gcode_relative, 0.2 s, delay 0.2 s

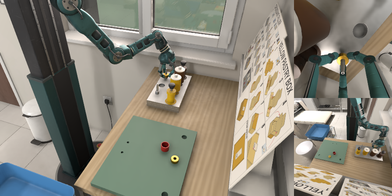R 372 395 69, 0 0 -100, -99 -13 0, 28, tips 0 -22 152, 18 11 152, -20 11 152. Base. Camera 793 -720 810, -35 71 -61, 90 44 -1

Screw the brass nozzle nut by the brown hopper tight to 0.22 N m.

G91 G1 X-0.9 Y0.7 Z-0.1 A0.0 B0.0 C-20.6 S11.6
